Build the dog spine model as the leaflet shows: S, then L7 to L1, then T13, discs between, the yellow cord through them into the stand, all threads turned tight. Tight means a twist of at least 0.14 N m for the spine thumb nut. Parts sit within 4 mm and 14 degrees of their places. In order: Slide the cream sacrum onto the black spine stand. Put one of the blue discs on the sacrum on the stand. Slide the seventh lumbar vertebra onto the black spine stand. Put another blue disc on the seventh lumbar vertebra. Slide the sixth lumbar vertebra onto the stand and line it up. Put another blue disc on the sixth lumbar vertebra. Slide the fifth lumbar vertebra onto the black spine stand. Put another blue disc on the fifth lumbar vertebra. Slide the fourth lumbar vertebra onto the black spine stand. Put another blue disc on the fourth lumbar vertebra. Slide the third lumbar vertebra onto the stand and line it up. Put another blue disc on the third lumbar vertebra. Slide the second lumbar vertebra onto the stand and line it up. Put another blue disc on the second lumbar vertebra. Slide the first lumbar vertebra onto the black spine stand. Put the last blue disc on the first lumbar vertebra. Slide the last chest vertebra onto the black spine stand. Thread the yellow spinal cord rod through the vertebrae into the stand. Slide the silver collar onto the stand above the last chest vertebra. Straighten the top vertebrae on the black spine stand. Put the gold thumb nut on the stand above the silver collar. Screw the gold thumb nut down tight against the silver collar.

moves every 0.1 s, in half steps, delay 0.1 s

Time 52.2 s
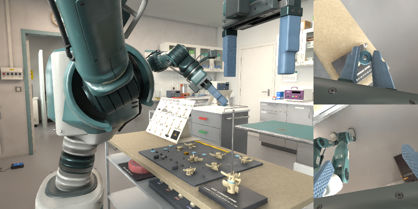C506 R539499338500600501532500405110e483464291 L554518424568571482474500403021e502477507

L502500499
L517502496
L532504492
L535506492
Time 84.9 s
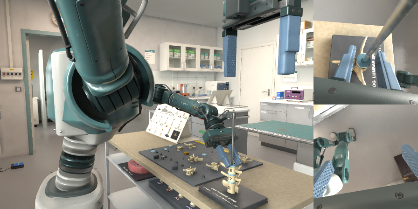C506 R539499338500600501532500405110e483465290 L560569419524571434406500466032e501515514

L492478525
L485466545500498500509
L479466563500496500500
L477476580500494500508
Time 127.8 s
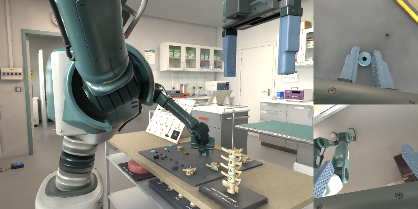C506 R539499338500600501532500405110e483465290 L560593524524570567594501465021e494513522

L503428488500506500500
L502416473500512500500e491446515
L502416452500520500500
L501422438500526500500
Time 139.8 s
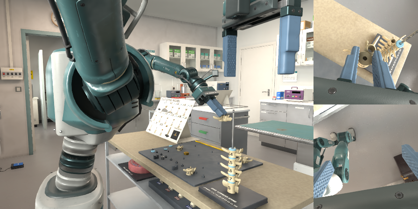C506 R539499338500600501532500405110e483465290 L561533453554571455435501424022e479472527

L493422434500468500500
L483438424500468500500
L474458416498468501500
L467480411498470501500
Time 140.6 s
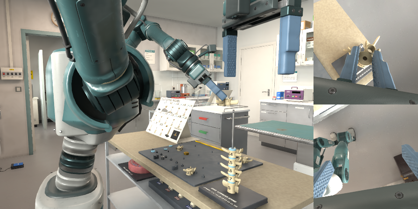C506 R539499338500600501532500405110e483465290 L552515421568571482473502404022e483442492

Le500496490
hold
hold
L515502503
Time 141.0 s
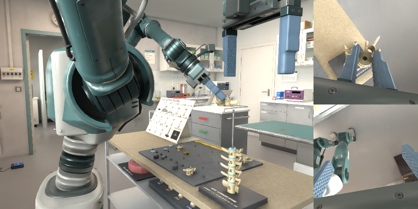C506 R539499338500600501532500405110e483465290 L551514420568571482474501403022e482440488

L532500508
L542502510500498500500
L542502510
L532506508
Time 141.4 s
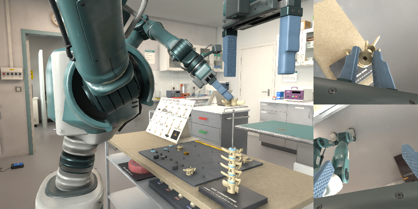C506 R539499338500600501532500405110e483465290 L557515421568571483475501403022e485442489

L522508505
L511512501
L503514500
L500514500
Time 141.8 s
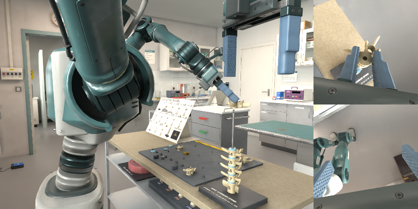C506 R539499338500600501532500405110e483465290 L562517422568571483475501403022e488445489

L500512500500498500500
hold
hold
hold
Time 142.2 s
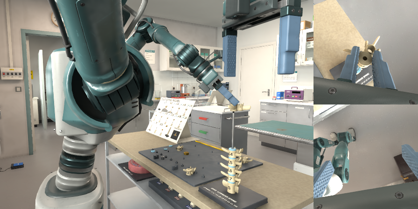C506 R539499338500600501532500405110e483465290 L562519422568571483476501403022e489445488

hold
L500518500
L500540500e514510489
L500564500e526520487
L500576500e535532490
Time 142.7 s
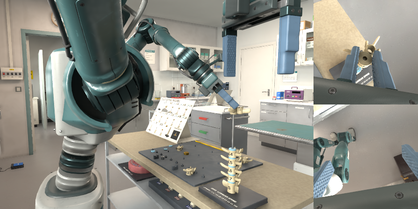C506 R539499338500600501532500405110e483465290 L562523422568571483476501403022e491446487

L500586500e545544492
L500584500e546550497
L500572500e540548499
L500560500e532542498
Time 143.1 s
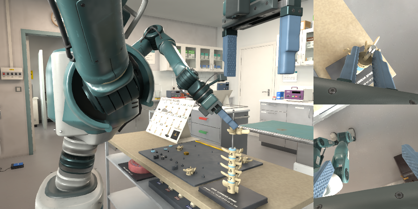C506 R539498338500600501532500405110e483465290 L562540422569571483476501403022e499455486

L500542500
L500526500500500500512
L500512500
hold
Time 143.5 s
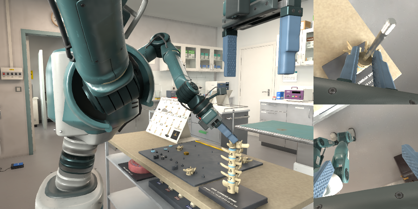C506 R539499338500600501532500405110e483465290 L562549422569571483476501403022e504462485

hold
L500498500
L498488501500504500500
L497478500500508500500
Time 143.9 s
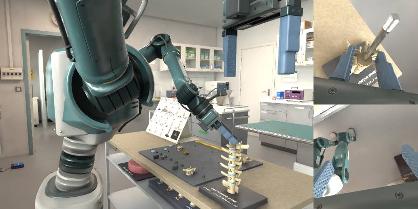C506 R539499338500600501532500405110e483465290 L562550422569571483476501403034e505462485

L499482498500518500500
L499494498500526500500
L500500500500532500500e489496524
L500500500500534500500
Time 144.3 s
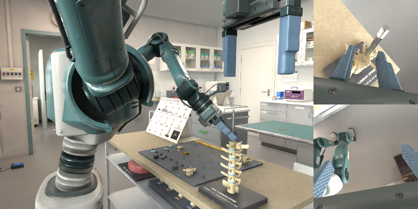C506 R539499338500600501532501405110e483465290 L561547421566571475464501407034e502460489

L500498497500536500500e490500526
L499500498500536500500e492506525
L499502498500534500500
L499500498500534500500
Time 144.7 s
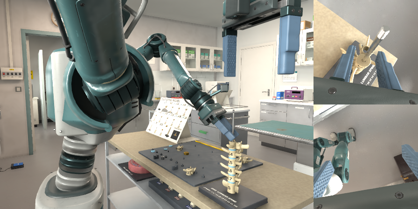C506 R539499338500600501532501405110e483465290 L561547421557571459441501419034e500460494

L499498496500536500500
L499500498500534500500
L499500498500532500500
L497502500500530500500
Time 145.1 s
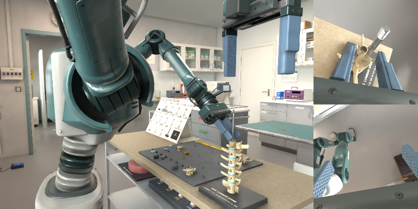C506 R539499338500600501532500405110e483465290 L561547421545571446423501436034e498457491

L497512500500522500500
L500520500500510500500
L500518500
hold
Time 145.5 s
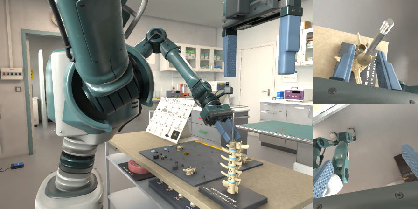C506 R539499338500600501532500405110e483465290 L561548421536571440414501449034e500457488

L500500500500500500500
L500500500500500500497
L500500500
hold
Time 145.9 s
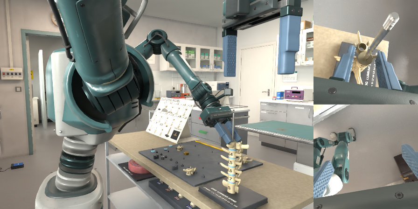C506 R539499338500600501532500405110e483465290 L561550421536571439414501449034e500457489

L500500500500500500497
hold
L500500500500500500497
hold
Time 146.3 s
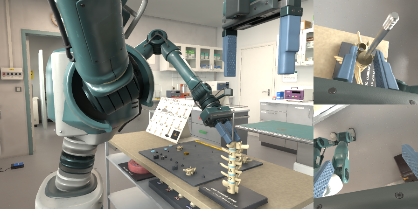C506 R539499338500600501532500405110e483465290 L561550421536571439414501449028e500457489

L500500500500500500497
hold
L500500500500500500497
hold
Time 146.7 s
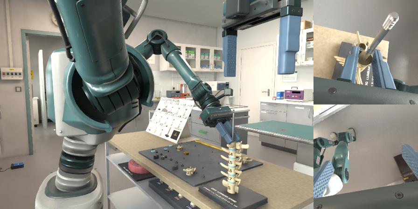C506 R539499338500600501532500405110e483465290 L561550421536571439414501449023e500457489

L500500500500500500497
hold
L500500500500492500497
L503498500500484500500
L501498502500476500500
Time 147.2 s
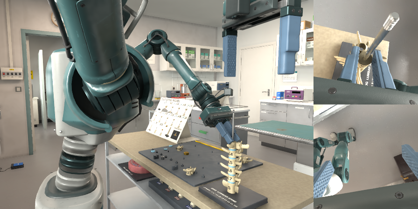C506 R539499338500600501532500405110e483465290 L561550421537571440415501448022e500458489

L501498502500468500500
L501500502501464502500
L501502502501462502500e509534531
L501500502500462500500
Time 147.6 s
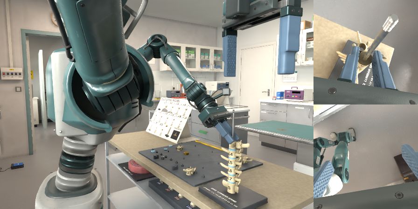C506 R539499338500600501532500405110e483465290 L561550421549571450428501431022e500462495

L501500502499462498500e513528510
L501500502500464500500
L501500502500464500500
L501500502500464500500
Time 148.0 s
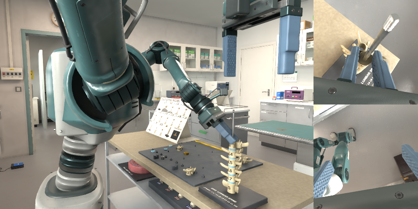C506 R539499338500600501532500405110e483465290 L561549421560571463447501415022e503467497

L500500503500462500500
L500500503500462500500e515502465
L501500502500462500500
L501500502500464500500
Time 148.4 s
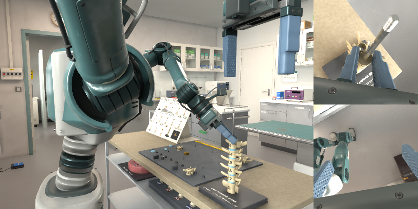C506 R539499338500600501532500405110e483465290 L561549422568571483475501403022e506469492

L500500503500464500500
L500500503500466500500e510498458
L500500500500470500500
L500500500502478499500
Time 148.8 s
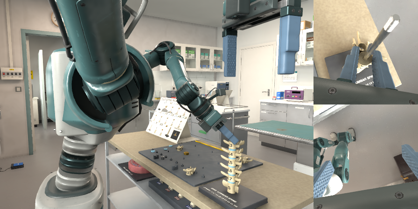C506 R539499338500600501532500405110e483465290 L562549422570571499498500400022e509470484

L498502501500486500500
L500502500500494500500
hold
L500500500
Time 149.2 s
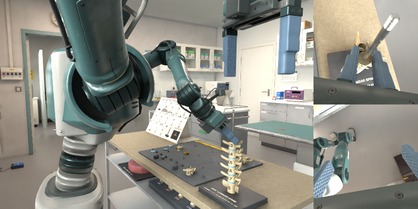C506 R539499338500600501532500405110e483465290 L562549422570571510513501401022e510470479

hold
L500500500500500500510
hold
hold
hold
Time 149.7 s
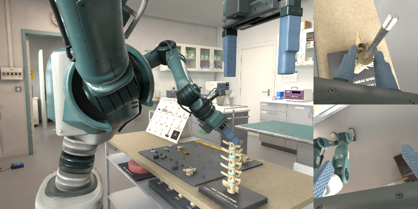C506 R539499338500600501532500405110e483465290 L561549422570571510513501401028e510470479

L497498500
L483484498
L466470499500498500510
L446464513500492500500
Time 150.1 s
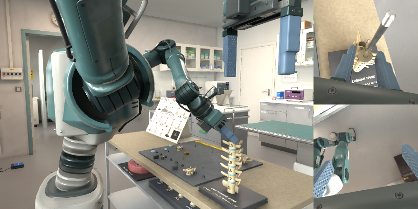C506 R539499338500600501532501405110e483465290 L559547422570571510513501401032e510469480

L435468534500484500500e477464516
L435482563500474500500e478470523
L439500584500466500500e481482531
L443510595501462502500e484490538
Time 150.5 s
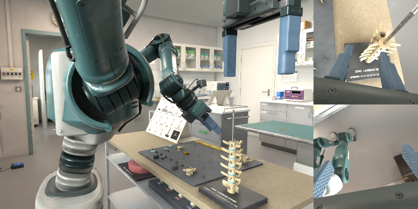C506 R539499338500600501532501405110e483465290 L546542431568570519527501404042e505463483

L445514598501462502500e484496538
L446516599500462500500e484498541
L448518598500462500500e485502542
L449522597501462502500e485508542
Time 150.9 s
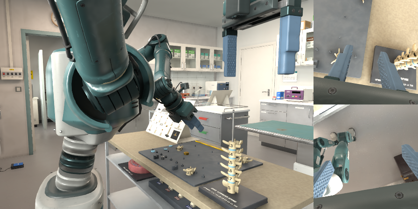C506 R539499338500600501532501405110e483465290 L535545452561570537551500414042e502461491

L451528598501462502500e485512545
L452532597500460500500e485516545
L454534596500460500500e487524551
L454536596501462502500e484548569
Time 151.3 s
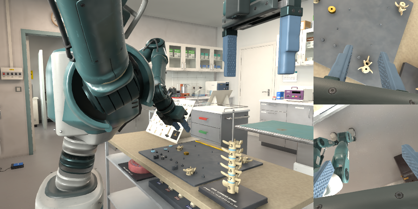C506 R539499338500600501532501405110e483465290 L526549470550571550570500429042e499463501

L455536595501464502500e474556577
L455538595500462500500e463562581
L457536593500462500500e451558580
L457536593501462502500e440560579
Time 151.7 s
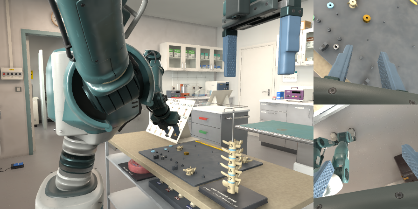C506 R539499338500600501532501405110e483465290 L515558492532571563589500454042e493474517

L455536595503464500500e427564579
L454536593502464499500e414572574
L456536592500464500500e408566561
L457538591500464500500e406558549
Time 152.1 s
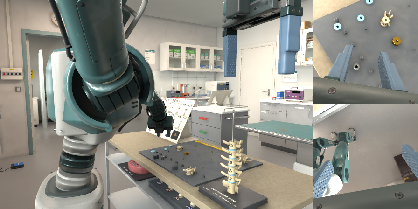C506 R539499338500600501532501405110e483465290 L506566512514571570598501480042e477488534

L459538589502464499500e409556537
L459542584502464499500e423546526
L463544576500468500500e438538516
Re500498500 L470550565500470500500e458532508
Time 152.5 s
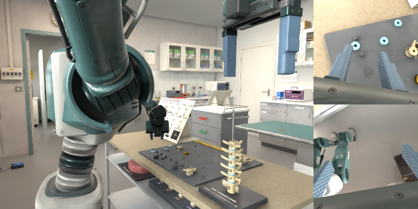C506 R539499338500600501532501405110e483465290 L498573529497570571600501503042e459500542

L474556551500474500500
L485554530500482500500
L494546512500488500500
L498526501500494500500
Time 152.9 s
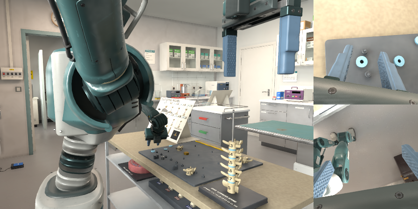C506 R539499338500600501532500405110e483465290 L493586540483570569597501523042e454505543

Le502510499
L500500500
hold
L500502500500500500497
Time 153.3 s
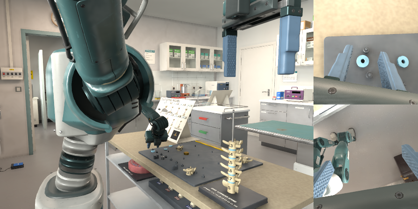C506 R539499338500600501532500405110e483465290 L493588540482570569597501524042e455508543

L500514500
L500524500500500500497
L500526500500500500497
L500520500
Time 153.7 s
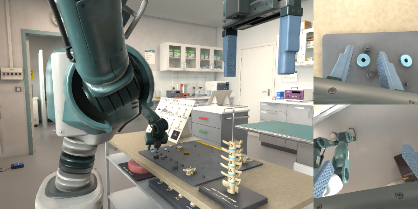C506 R539499338500600501532500405110e483465290 L493591540482570569597501525036e456509543

L500510500500500500497e497510500
hold
L498502501500500500497
hold
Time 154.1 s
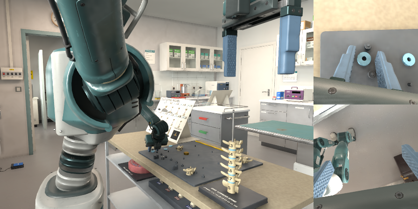C506 R539499338500600501532500405110e483465290 L493593540482570569597501525033e456511543

L498502501500500500497
hold
L500502500500500500497
hold
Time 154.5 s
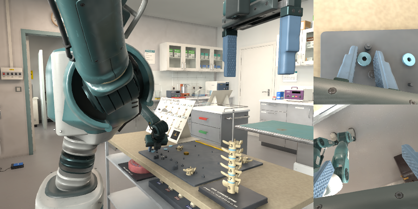C506 R539499338500600501532501405110e483465290 L493593540482570569597501525024e456511542

L500502500500500500497
hold
L500502500498500501497
hold
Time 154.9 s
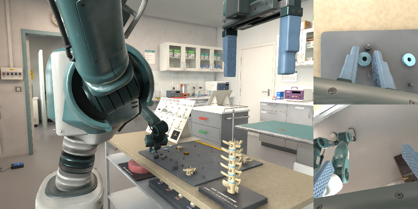C506 R539499338500600501532501405110e483465290 L493593540482570569597501525022e456511542

L500490500499500498497
L500466500
L505440493500504500497
L513422482500510500500
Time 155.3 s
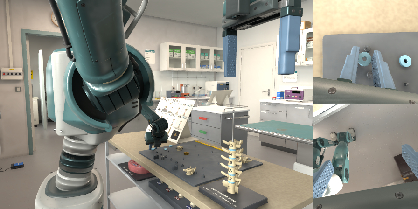C506 R539499338500600501532500405110e483465290 L493588540482570569597500524022e454510543

L522420464500520500500
L533428448500528500500
L540438437501534502500e537476496
L543446432501536502500
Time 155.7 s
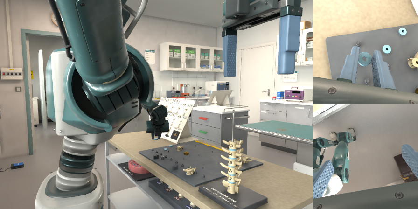C506 R539499338500600501532500405110e483465290 L498573531494571570600500508022e453505544

L543454429500538500500
L543456429500538500500
L542458431500538500500
L543458429500538500500e555478479
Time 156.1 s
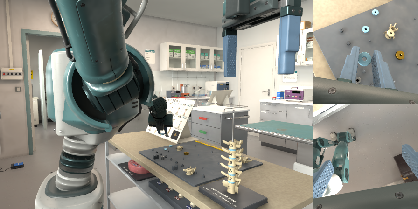C506 R539499338500600501532500405110e483465290 L507562517513570570598501481022e463501541

L545458428500538500500e555468479
L545458428500538500500e559452468
L543458429500538500500e554446465
L543456429500538500500e545436464
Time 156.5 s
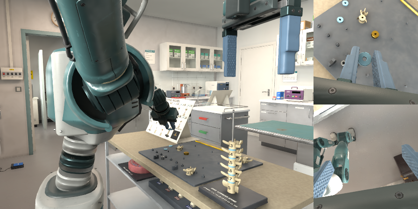C506 R539499338500600501532500405110e483465290 L515555503530570565590501457022e475494536

L542456428500538500500e540442463
L542458428500538500500e532456469
L542458428498538501500e526466472
L543458429498538501500e520470474
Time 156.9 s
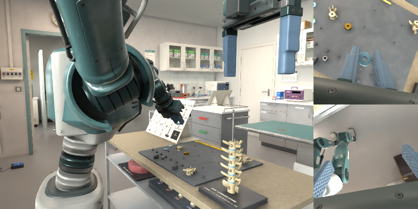C506 R539499338500600501532500405110e483465290 L524545488547570554575501434022e484483528

L543456429499538498500e515472477
L544456427499538498500e515474477
L544456427500538500500e516474475
L542458428500538500500e512478480
